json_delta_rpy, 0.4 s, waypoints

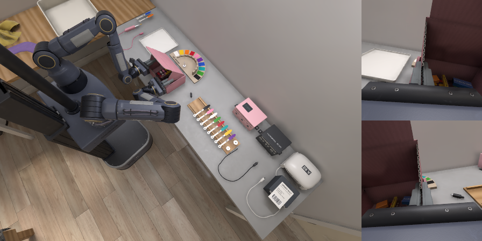R 504 -217 111, 98 -18 -7, -19 -98 -6, 3. L 527 -25 109, 100 -5 -8, -5 -100 6, 3. Base. Camera 110 -699 1063, 24 24 -94, 71 -70 0

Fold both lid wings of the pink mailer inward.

{"right": {"position": {"x": 0.0, "y": 0.1, "z": -1.0}, "rotation": {"roll": 0.0, "pitch": 0.2, "yaw": 0.1}, "grip": 0.04}, "left": {"position": {"x": -0.6, "y": -0.5, "z": 0.4}, "rotation": {"roll": 0.3, "pitch": -0.3, "yaw": -0.1}, "grip": 0.20}, "base": {"forward": 0.2, "left": 0.2, "turn_left": 0.0}}
